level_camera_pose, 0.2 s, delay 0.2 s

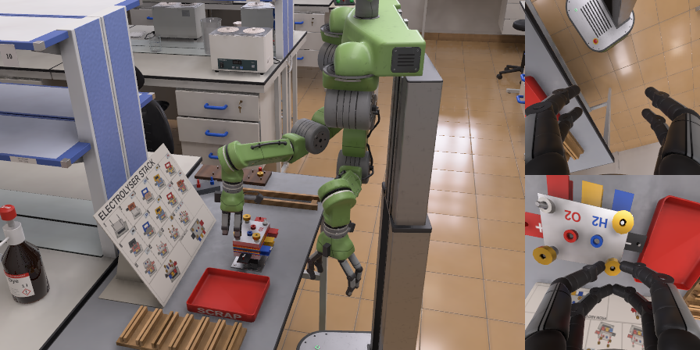R -126 955 1414, -7 100 0, -6 0 -100, 18, tips 19 -17 146, 18 17 146, -18 5 142, -18 -5 142. L 155 946 1161, 0 100 0, 79 0 -62, 93, tips 18 54 147, 18 -54 147, -18 -55 146, -18 55 147. Base. Camera 1076, -2 48 88, 100 4 0
R468739603493600500494500400018t500500500i500500500m500500500r500500500 L539736540500600500579500438093t500500500i500500500m500500500r500500500 B500500500

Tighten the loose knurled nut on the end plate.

R470739607496600506415500447003t499516493i500476490m500490495r500510495 Li500499500m500499500r500501500
